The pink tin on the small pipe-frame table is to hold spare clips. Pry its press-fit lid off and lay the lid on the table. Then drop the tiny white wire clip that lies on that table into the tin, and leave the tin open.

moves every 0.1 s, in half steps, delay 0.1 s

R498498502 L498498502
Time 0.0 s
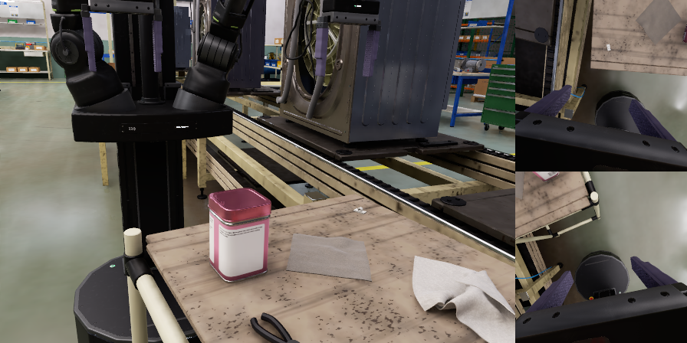C517 R434510452500600500407500464110e380426515 L546510473500600500407500464110e496435541

hold
Le512502507
Le519504513
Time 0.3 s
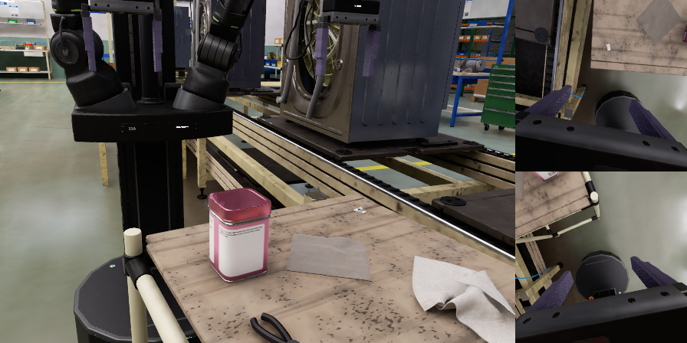C517 R434510452500600500407500464110e380426515 L546510473500600500407500464110e497435541

Le519504513
hold
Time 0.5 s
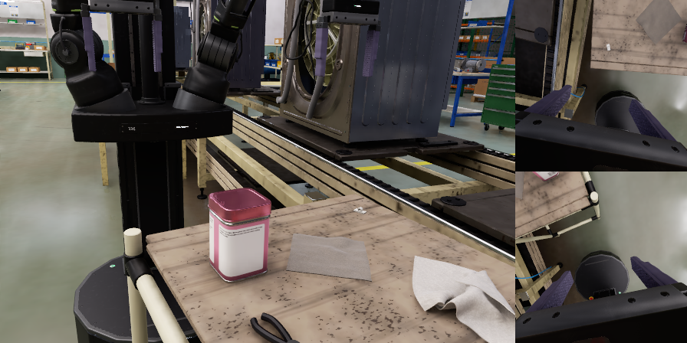C517 R434510452500600500407500464110e380426515 L546510473500600500407500464110e499436543

R506506494496500498500 L491502490498500500500e508502502
R517518485490498496500 L479506471496498498500
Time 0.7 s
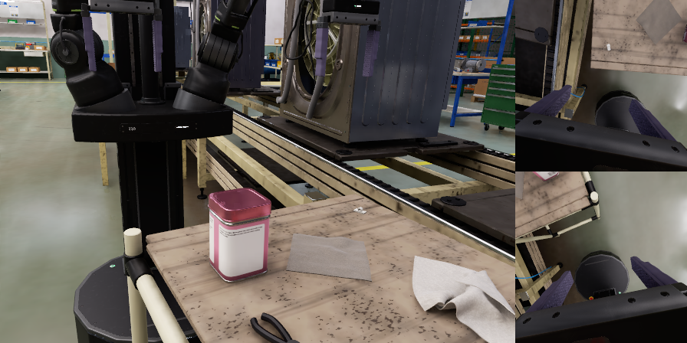C517 R434510452500600500407500464110e380426515 L546510473500600500407500464110e500436543

R527528475484498491500 L468512454492496496500
R536536468479498489500 L457516438490498496500
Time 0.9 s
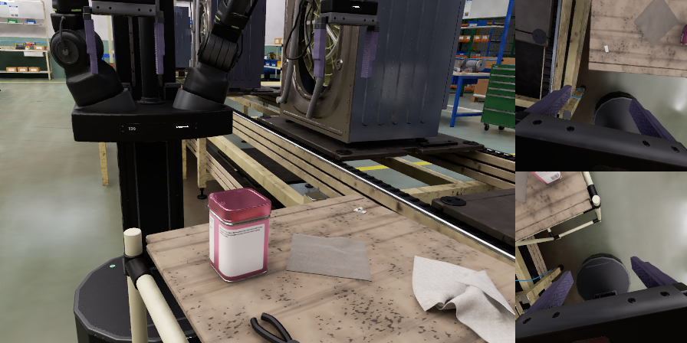C517 R437513449502600495407500463110e381426515 L544511469501600498407500463110e499436542

R542540462477496489500 L449518427488498495500
R546544458475496487500 L446520421488496495500
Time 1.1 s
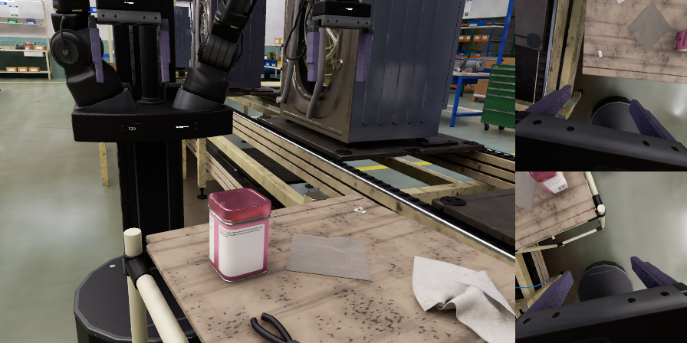C517 R441517445506599487407501462110e384426515 L538514461503600494407500462110e497436539

R546546458473496487500 L444520421488496493500
R546544458473496487500 L444518419486496493500
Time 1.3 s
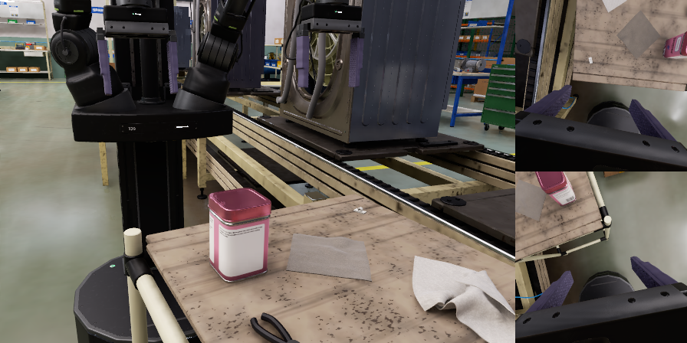C517 R446523440511597478408501461110e387427515 L532516452505599490408500461110e495437535

R548542458473496485500 L446518419486496495500
R548542458473496485500 L448520419486496495500
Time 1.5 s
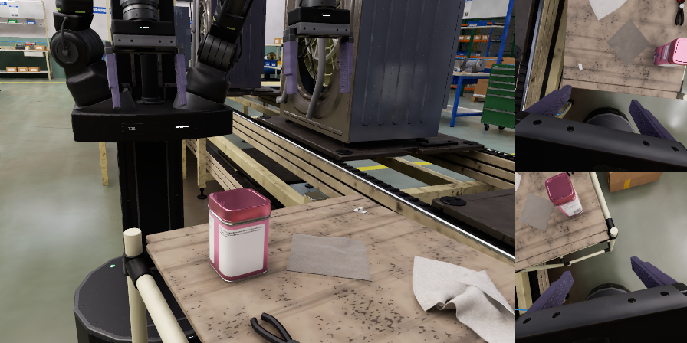C517 R453529434517592466409502459110e391428514 L525519441507598484409500459110e493439531

R548542458473496487500 L446522421486496493500
R548542458473498487500 L446520421486496493500
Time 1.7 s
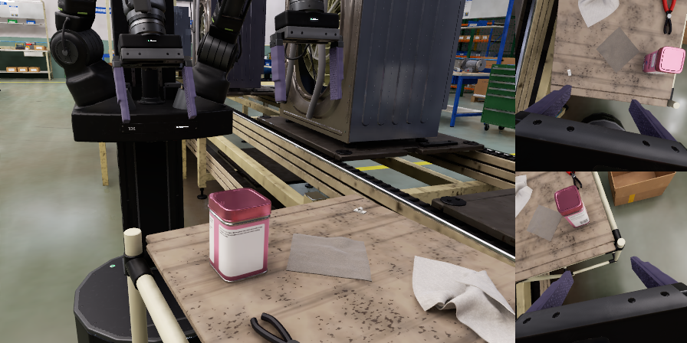C517 R459534429522588457410502457110e397430514 L519522432510597480410500457110e490441526

R548542460473496485500 L446518419486496495500
R548542458471496485500 L446518419486496495500
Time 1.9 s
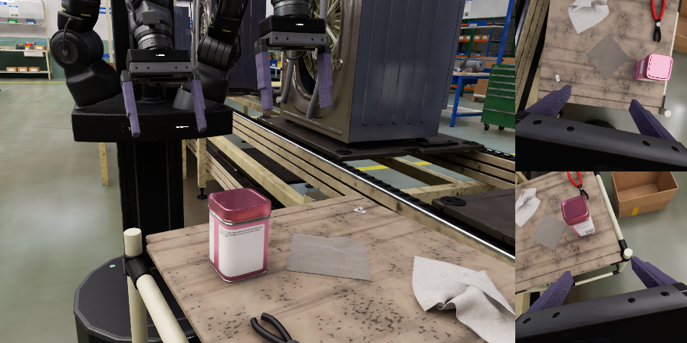C517 R463538426526583451410502457110e404432514 L514523425512596477410500456110e486444521

R546542458471496487500 L446520421488496493500
R546540460473496487500 L446520421488496493500
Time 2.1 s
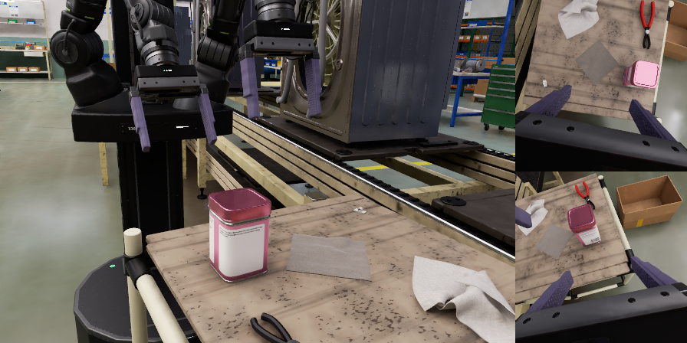C517 R469544420532574441411502454110e414437514 L507526413515595472411500454110e482448515

R546538456473496487500 L446520419486496493500
R546536454473496487500 L446522419486498495500
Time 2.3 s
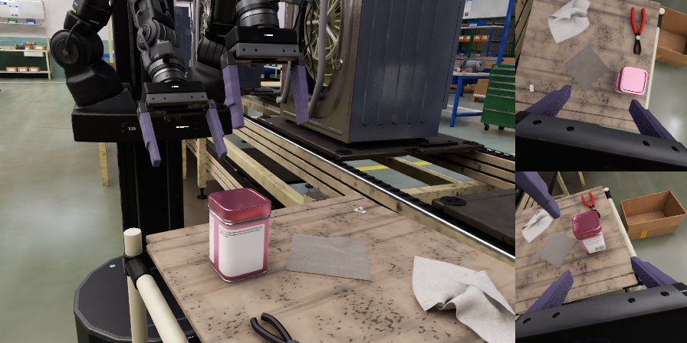C517 R473547416535569436412501453110e424444515 L502528407517594469412500453110e478453510

R540534454475498487500 L456526426486498495500
R536528456477498487500 L465532432488496495500
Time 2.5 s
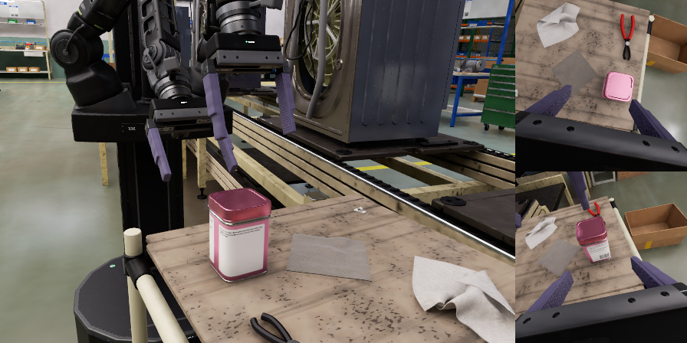C517 R478551411539561430412501452110e432453515 L496531398519592465412499452110e475460505

R530522461479496489500 L479534447490496496500
R520516469482498491500 L494532466492498496500
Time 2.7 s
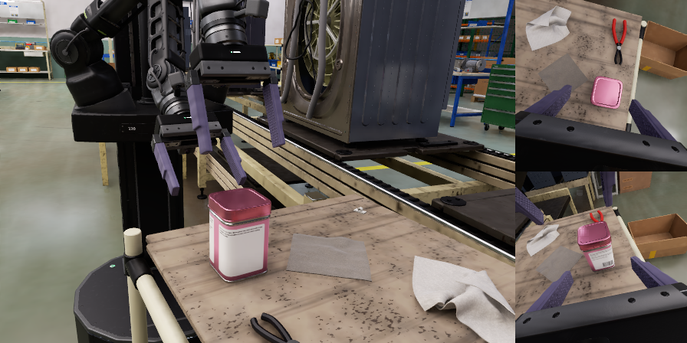C517 R482555406542553426413501451110e438460514 L493535390521590462413499451110e472467500

R511508481490500496500 L501520484494500498500
L500506496
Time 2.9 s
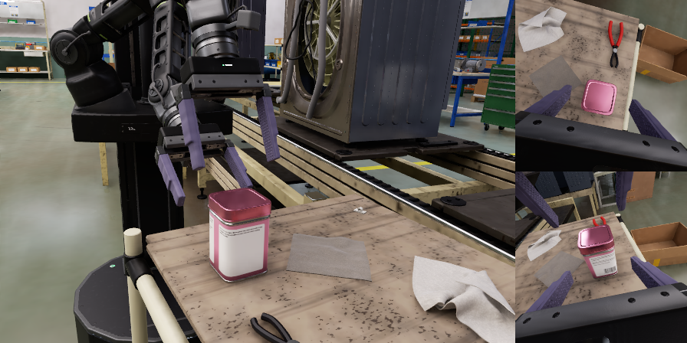C517 R484557403543548424413500451110e440465514 L493539387522589460413499450110e472470499

hold
L500498502
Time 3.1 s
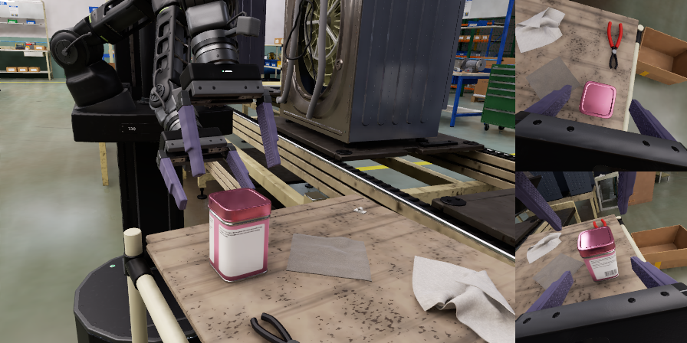C517 R484556402544547423413500451110e441465514 L493539387522588459413499450110e472470499

hold
hold
hold
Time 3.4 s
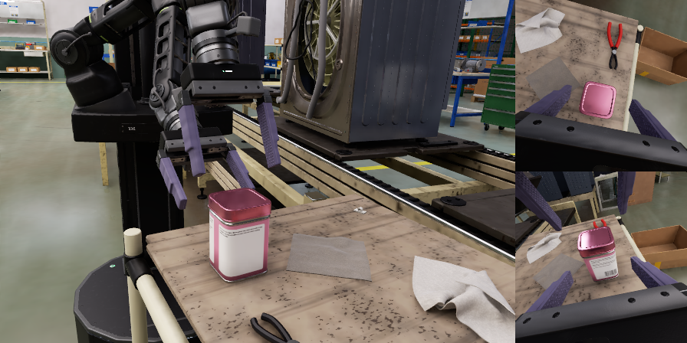C517 R484557402544547423413500451110e441465514 L493539387522588459413499450110e472470499

R498496502 L498496504
hold
hold
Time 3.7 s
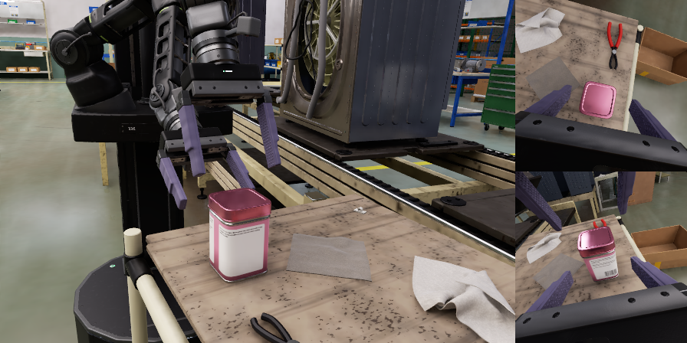C517 R484556402544547423413500451110e440465514 L493539387522588459413499450110e472469499

hold
R509508486 L500510504502500500500
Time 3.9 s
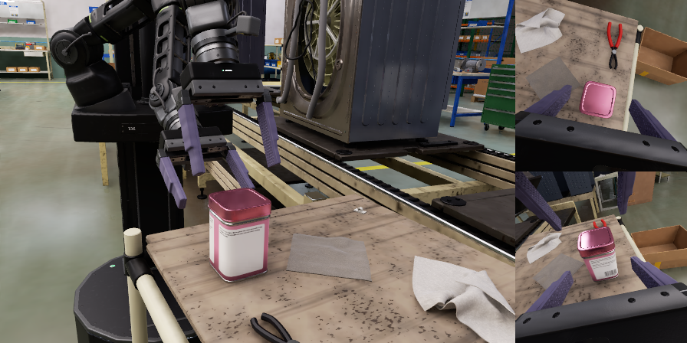C517 R484556402544547423413500451110e440465514 L493539387522588459413499450110e472469499

R520520469498500500500 L500524504
R526530455 L500536502504502500500
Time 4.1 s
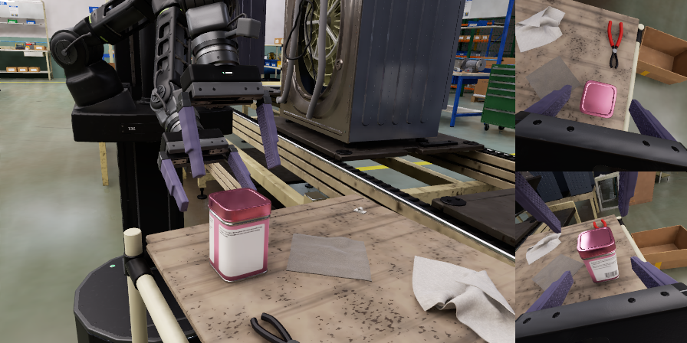C517 R486559399543547423413500451110e441468511 L493542387522589460413499450110e472471499

R531532447 L500538502504502500500
R531532447 L500534502
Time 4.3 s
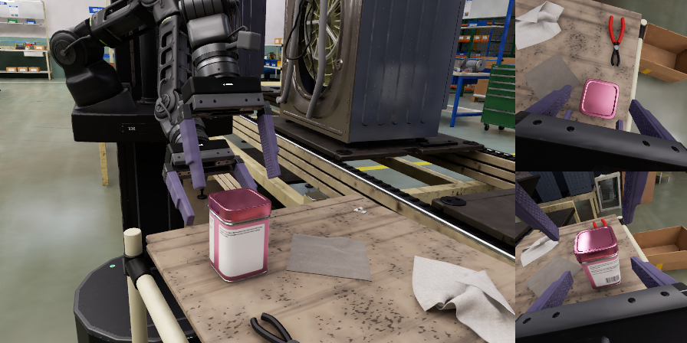C517 R490563393543547423413500451110e442474506 L493546387522590461413500451110e472473498

R528528453 L500530504
R522522465 L500524504
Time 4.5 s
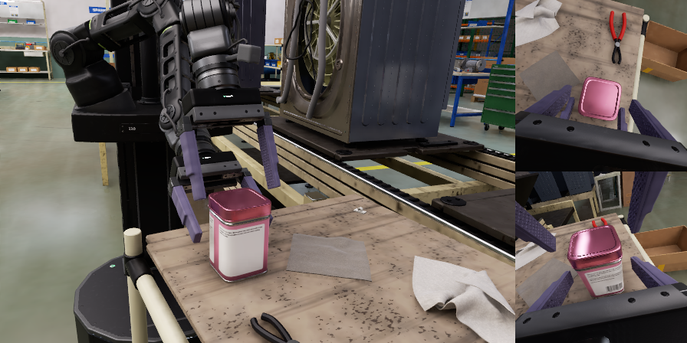C517 R493566387543547423413500451110e442480501 L493550387522590461413500451110e472474497

R515514475 L500518502
R507506486 L500508504
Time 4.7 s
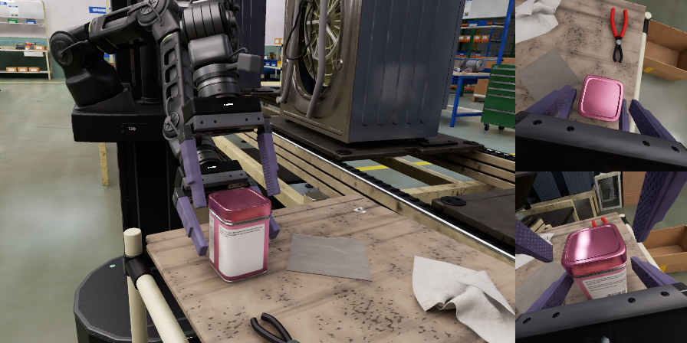C517 R495568383543547423413500451110e442483499 L493553387522590461413500451110e472475497

L500502504
hold
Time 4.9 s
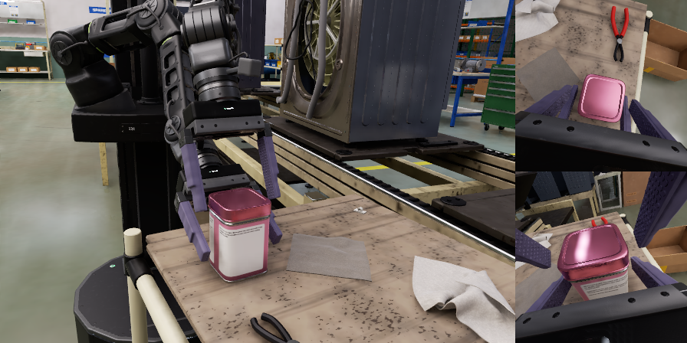C517 R495568383543547423413500451110e442484498 L493553387522590461413500451110e472475497

hold
R500498502500500498460 L498498502502500500460
R500498502500500498460 L498498502502500500460
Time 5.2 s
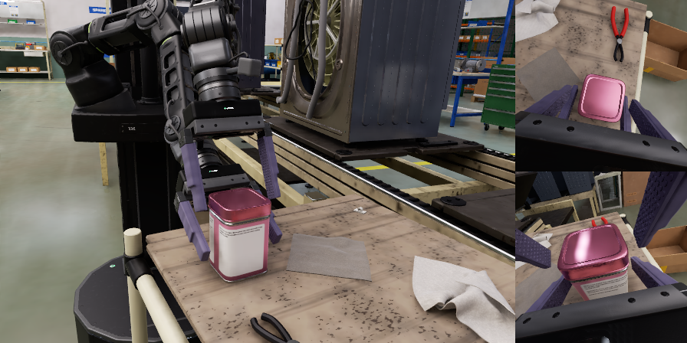C517 R495568383544547423413500451110e442484498 L493553387522590461413500451110e472476497

R498498500500500500460 L500498502500500500460
L500496502498500500460
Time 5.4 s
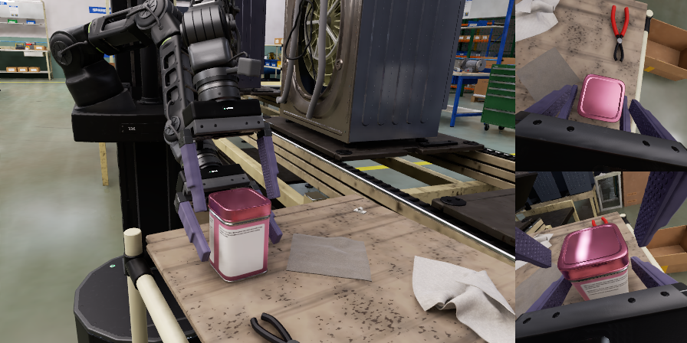C517 R495569383544547423413500451110e442484498 L493553387522590462413500451102e472476497

R500498502 L498496504500500500460
R500498502498500500460 L498498504500500500460
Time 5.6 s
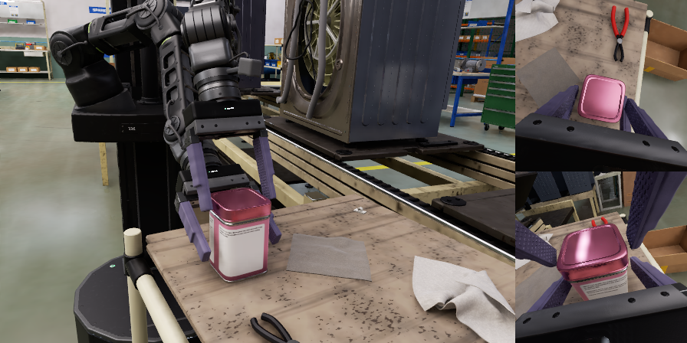C517 R495568383544547423413500451094e442484498 L493552387521590462413500451082e472476497

R500498502498500500460 L500500502500500500460
R498498502500500500460 L500500502500500500490
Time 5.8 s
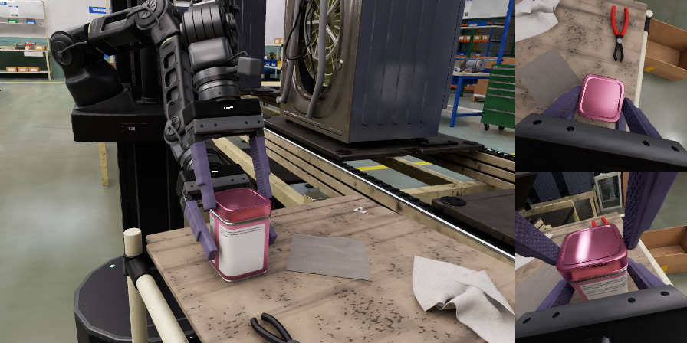C517 R496568383544546423413500451076e442484498 L493552387521590462413500451081e472476497

R498498502500500500460 L500500502500500500490
R498498502500500500490 L500500502500500500490
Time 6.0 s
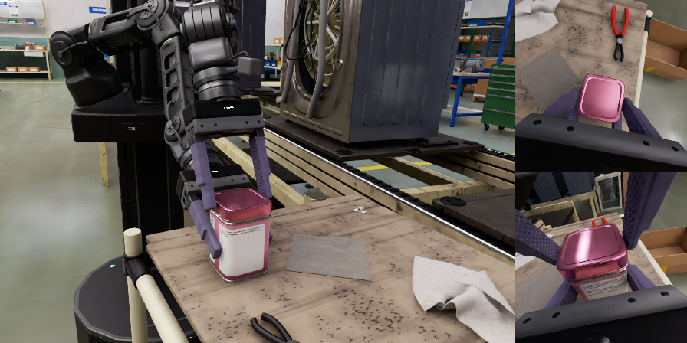C517 R495569383544546423413500451073e442484498 L493552387522590462413500451081e472476497

R498498502500500500490 L500498502498500502500
R498498502500500500490 L500496502496500506500e516492505
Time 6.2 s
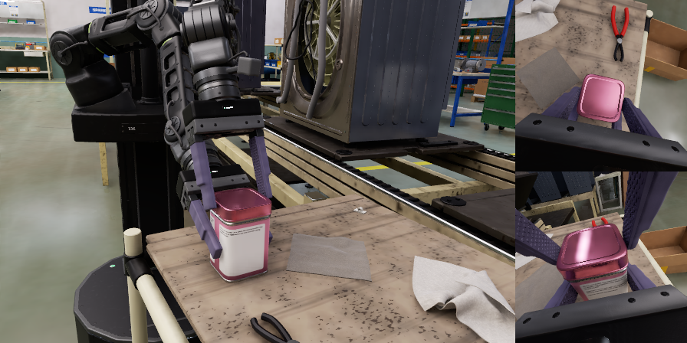C517 R495568383544546423413500451073e442484498 L493552387522590462413500451081e472476497

L498492502494500510500e524486507
L498488500491500514500
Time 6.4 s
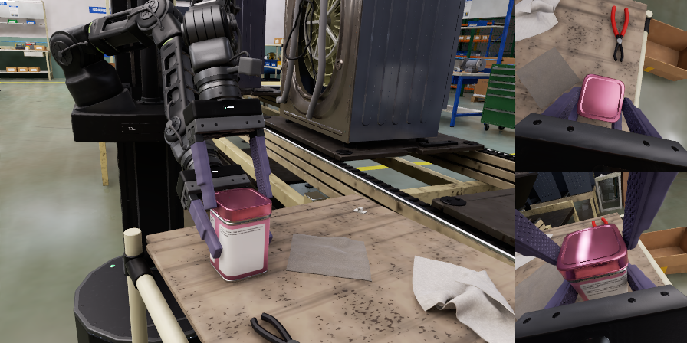C517 R496568383543546423413498450073e442485499 L494552387520590461413499451081e474474497

L496486500489500517500
L496482500489500521500
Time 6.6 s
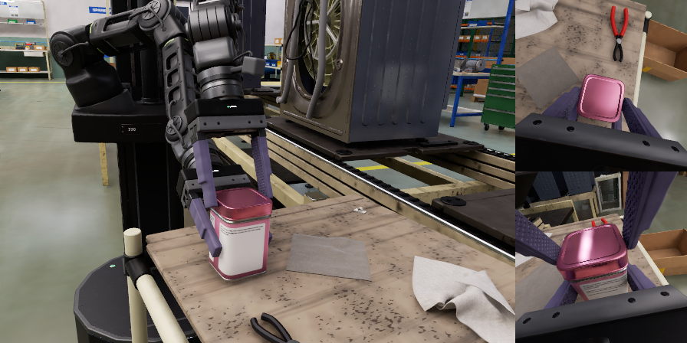C517 R495568383542546422413496450073e443485500 L494552388518590460413495451081e476472498

L496478500487500521500
L496474498
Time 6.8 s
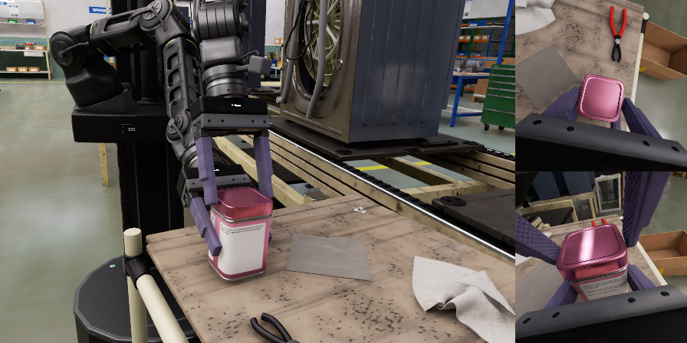C517 R495568383542546422413495450073e443485500 L494551388513590457413489451081e478470500

L494470498496500508500
L498470502504500494500
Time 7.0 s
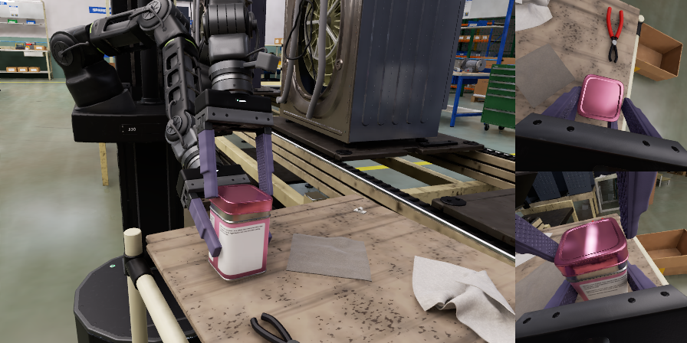C517 R495569383544546423413500451073e442484498 L493547387509589455414484452081e480468501

L498468502509500484500
L498470502509500480500
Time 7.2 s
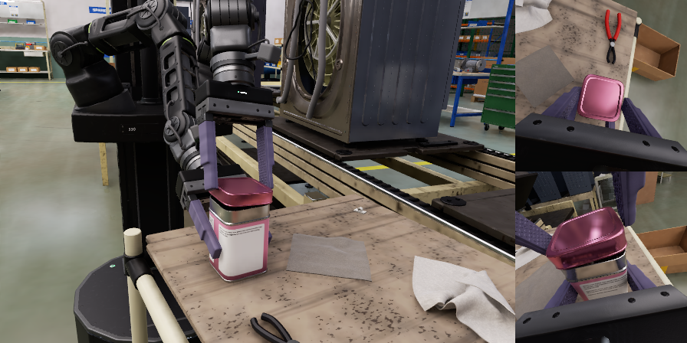C517 R495569383544546423413500451073e442484498 L493544387513590457413490451081e477469500

L498478502509500480500
L500486502507500488500
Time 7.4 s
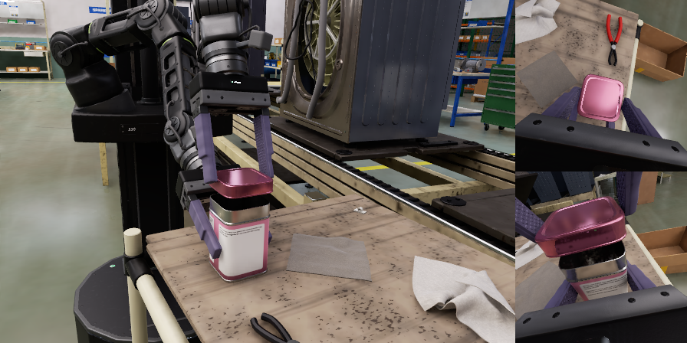C517 R495569383544546423413500451073e442484498 L493542387518590460413496451081e474472498

hold
L500498504
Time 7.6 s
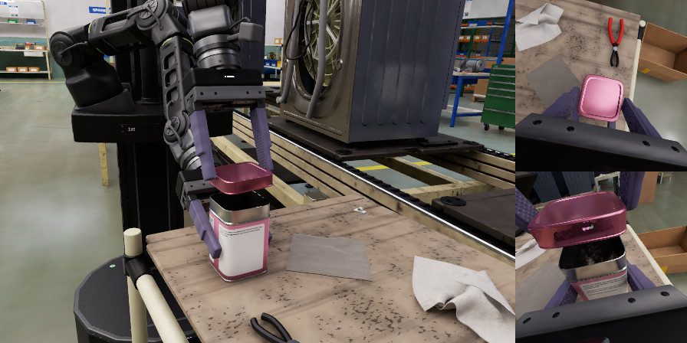C517 R495569383544546423413500451073e442484498 L493541387521590462413500451081e474473498

hold
hold
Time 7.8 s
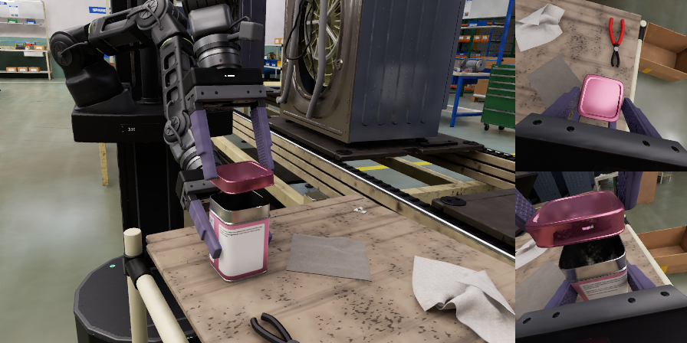C517 R495569383544546423413500451073e442484498 L493541387521590462413500451081e474473498

R500498502500500500524
hold
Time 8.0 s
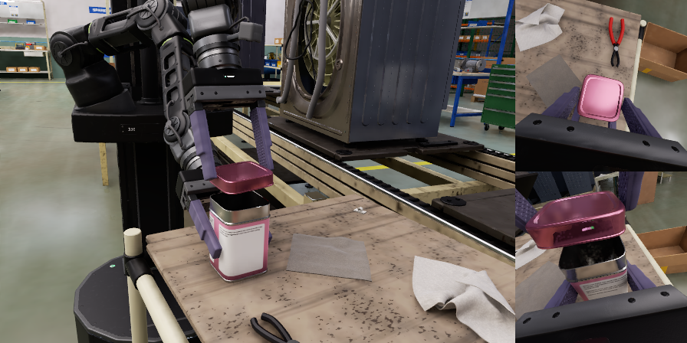C517 R495569383544546423413500451073e442484498 L493541387521590462413500451081e474473498

hold
hold
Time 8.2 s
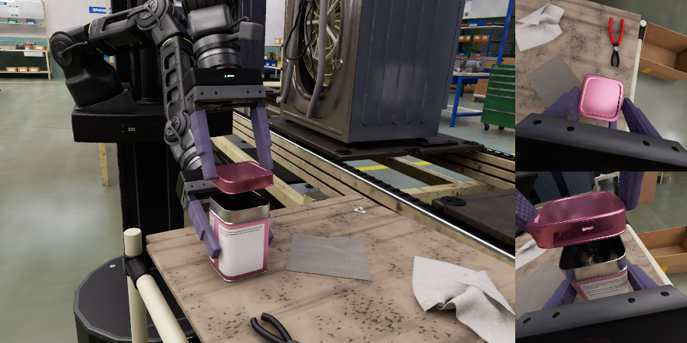C517 R495569383544546423413500451087e442484498 L493541387521590462413500451081e474473498

hold
hold
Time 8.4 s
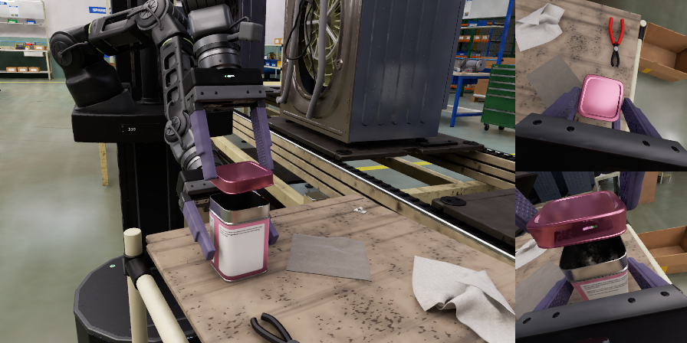C517 R495569383544546423413500451097e442484498 L493541387521590462413500451081e474473498

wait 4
R498496504 L500498504
R489488517 L509498518
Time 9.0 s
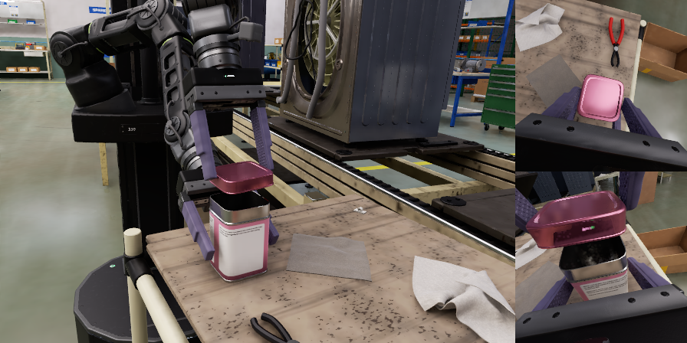C517 R495569383544546423413500451097e442484499 L493541387521590462413500451081e474473498

R480478533 L520496537
R471468551 L529496555500500502500
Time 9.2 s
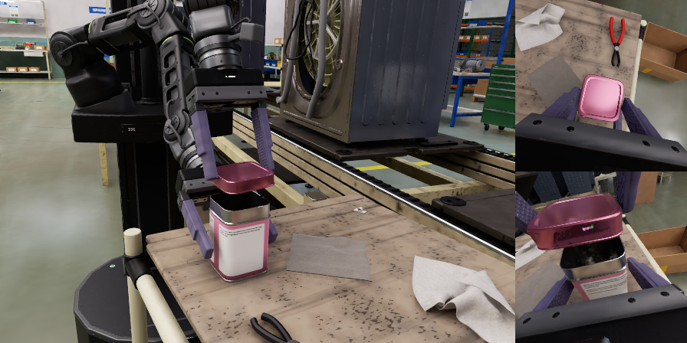C517 R494567386544546423413500451097e442480501 L495541390521590461413500451081e475466501

R465462562 L539498568500500502500
R463458568e499444556 L544498578500500502500
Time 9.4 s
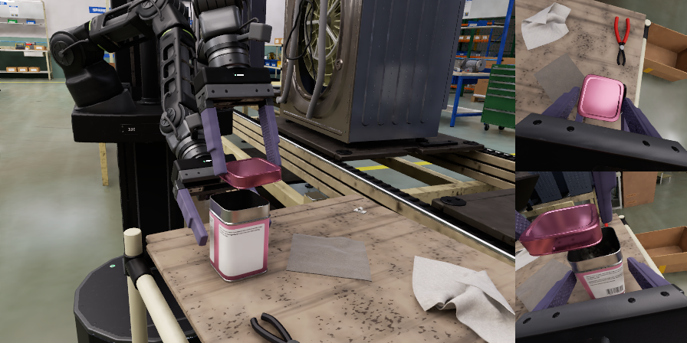C517 R490562394544546423413500451097e442473506 L500541398521590461413499451081e478458506

R461458568 L548498586500500502500
R465464558 L552500589500500502500
